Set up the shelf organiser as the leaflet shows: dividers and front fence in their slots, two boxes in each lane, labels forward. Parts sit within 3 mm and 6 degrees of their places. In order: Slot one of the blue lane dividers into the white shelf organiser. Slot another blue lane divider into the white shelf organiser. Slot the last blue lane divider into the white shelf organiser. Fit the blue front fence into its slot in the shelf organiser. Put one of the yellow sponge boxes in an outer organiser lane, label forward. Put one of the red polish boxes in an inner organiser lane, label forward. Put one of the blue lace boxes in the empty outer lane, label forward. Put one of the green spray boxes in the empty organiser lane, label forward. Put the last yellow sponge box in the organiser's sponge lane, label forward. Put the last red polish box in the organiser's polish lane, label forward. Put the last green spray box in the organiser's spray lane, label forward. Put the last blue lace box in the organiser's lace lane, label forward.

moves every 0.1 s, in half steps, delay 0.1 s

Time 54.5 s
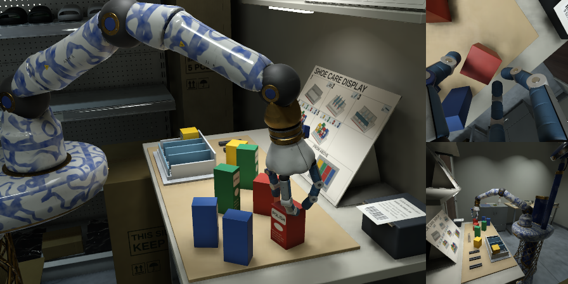C521 R537605438517598511551500414048t500434647i513508647m487508647e457516465

R498524504
R496510506
hold
R498500502
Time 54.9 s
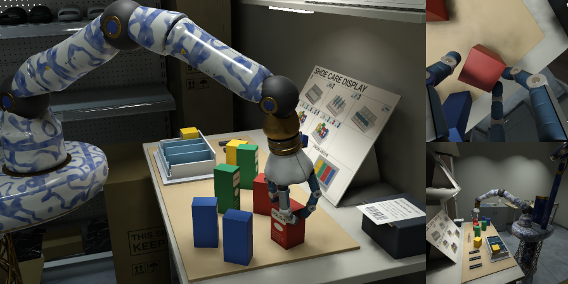C521 R536609439517598511551500414048t500434647i513508647m487508647e458517464

hold
hold
R500500500t500510500i499499500m501499500
R500502500t500515500
Rt500518500
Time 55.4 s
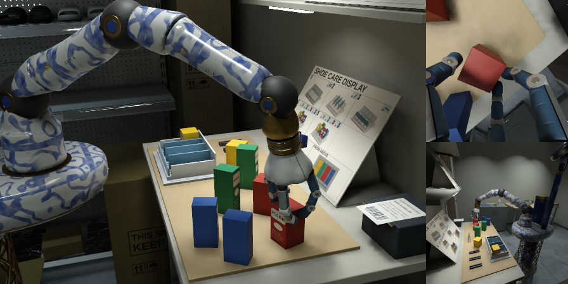C521 R536609439517598511551500414044t500440647i513508647m487508647e457517465

Rt500502500i498499499m501499499
Rt500503500i494495496m506495496
hold
Rt500505500i495496498
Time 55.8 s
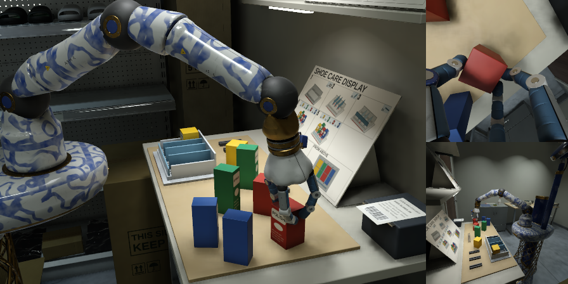C521 R536610439517598511551500414039t500444647i511507646m489507646e458517465

Ri497497499m503497499
R500496500
R500482500
R498462502
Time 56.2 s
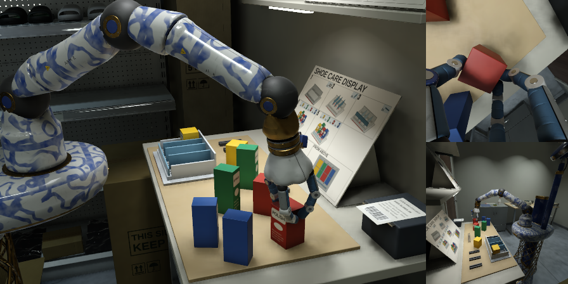C521 R536608439517598511551500414037t500444647i510507646m490507646e457517465

R492434514500502498500i497497498m504496498
R482412530
R466400558502504502500
R455400584502508502500
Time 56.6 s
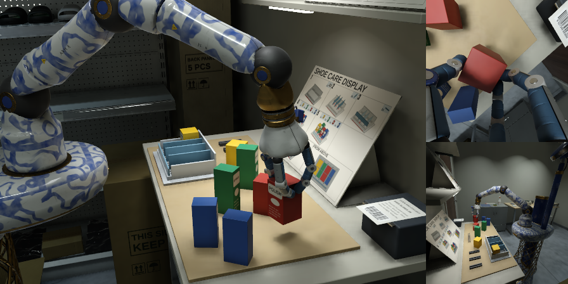C521 R534594443519598511550500414037t500444647i509507646m491507646e453509468

R445408602500510502500
R439420610500510502500
R439448612502510502500
R439476612502508502500
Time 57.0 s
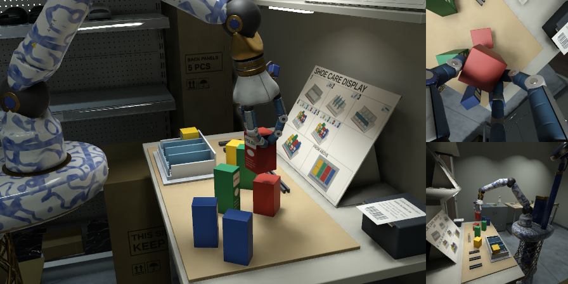C521 R522576465519598509544500410037t500444647i509507646m491507646e439490481

R439492612502508502500
R439498614502510502500
R439498612502510502500
R439498612502508502500
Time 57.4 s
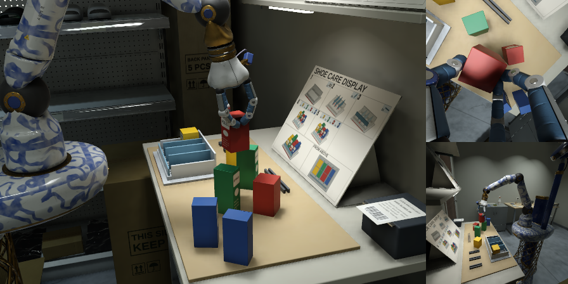C521 R509575489520598509538500407037t500444647i509507646m491507646e425481491

R439500612500508502500
R439504612500510502500
R439518612502510502500i498497499m502496498
R441536610502510502500
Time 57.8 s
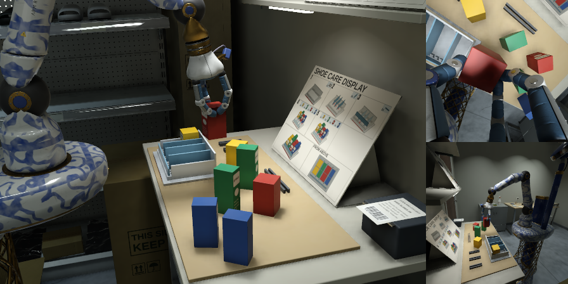C521 R496575513520598507531500405037t500444647i509507646m491507646e414476497

R445558604502508502500
R449572594502508502500
R462562570
R476540544502504500500
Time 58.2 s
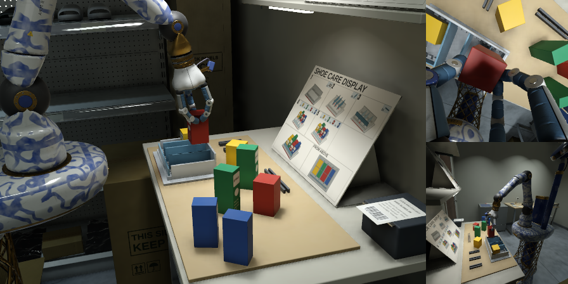C521 R485588534519598506526501403037t500444647i509507646m491507646e413477504

R488518520
hold
R500500500
hold
